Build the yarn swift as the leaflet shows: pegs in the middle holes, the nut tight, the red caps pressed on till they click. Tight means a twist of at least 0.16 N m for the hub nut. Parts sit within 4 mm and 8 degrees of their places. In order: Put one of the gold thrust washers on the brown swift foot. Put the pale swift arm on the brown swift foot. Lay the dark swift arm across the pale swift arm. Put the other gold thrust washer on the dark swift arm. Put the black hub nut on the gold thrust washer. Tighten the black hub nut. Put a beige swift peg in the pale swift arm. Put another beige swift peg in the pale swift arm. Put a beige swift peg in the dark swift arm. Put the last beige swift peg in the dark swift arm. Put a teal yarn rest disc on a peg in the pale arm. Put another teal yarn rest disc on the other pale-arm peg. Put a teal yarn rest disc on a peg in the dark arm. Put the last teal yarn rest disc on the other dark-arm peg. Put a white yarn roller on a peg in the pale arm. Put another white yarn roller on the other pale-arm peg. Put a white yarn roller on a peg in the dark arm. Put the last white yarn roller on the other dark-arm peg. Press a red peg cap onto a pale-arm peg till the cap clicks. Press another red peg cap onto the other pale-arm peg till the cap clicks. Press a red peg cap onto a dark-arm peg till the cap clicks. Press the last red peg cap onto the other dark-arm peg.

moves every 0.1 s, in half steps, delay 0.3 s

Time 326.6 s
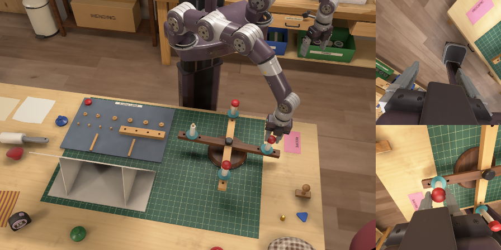C551 R585789460492600501402492519035e550689497 L638751555500600500409500459094e604635575

R494520502
hold
hold
R492510504
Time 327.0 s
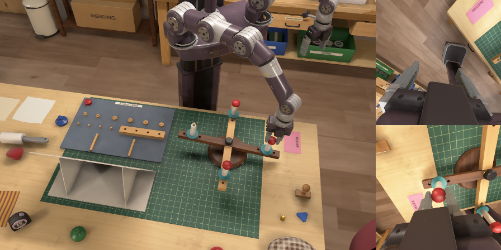C551 R585791460491600501402491519035e551692497 L637751555500600500409500459094e605636575

R492500504
R490492504500500496500
R488486504500500492500
R486482504500500490500
